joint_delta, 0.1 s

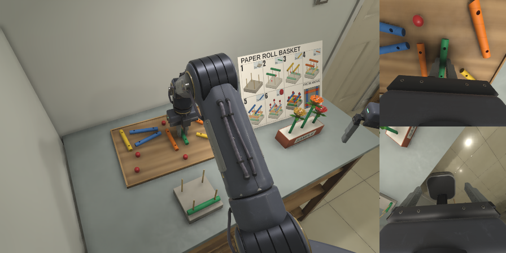R joints -39 30 -16 94 -11 66 30, 442 -58 1049, 0 0 -100, 0 -100 0, 110. L joints 26 47 -14 71 -8 51 7, 492 507 843, 0 0 -100, 62 -79 0, 15. Torso joints 538. Base. Camera -128 320 1557, 67 17 -72, 28 -96 4

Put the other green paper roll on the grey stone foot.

L496490499504499506501496 B500500500
